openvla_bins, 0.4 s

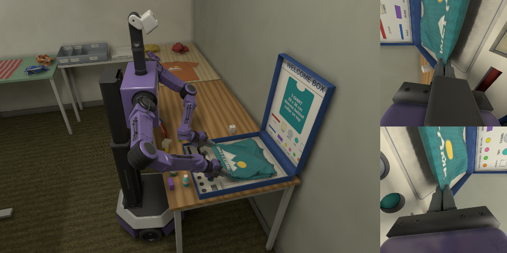R 191 246 1324, 80 34 50, 55 -75 -38, 7. L 133 109 1512, 80 34 50, -55 74 38, 7. Base. Camera 1056, 0 -80 -59

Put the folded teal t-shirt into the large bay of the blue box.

126 132 130 128 128 128 17 126 131 130 128 128 128 17 128 128 128
